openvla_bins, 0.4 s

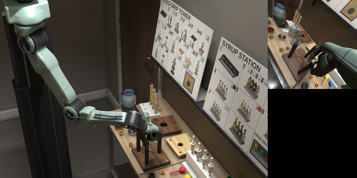R 70 283 2073, 1 84 54, 70 -39 60, 6, tips 6 38 149, 35 72 151, 8 54 84, -14 51 75. Base. Camera 1520, -1 -84 -54

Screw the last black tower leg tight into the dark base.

128 128 128 128 128 128 0 142 137 127 121 117 124 128 128 128 128 128 128 128 128 128
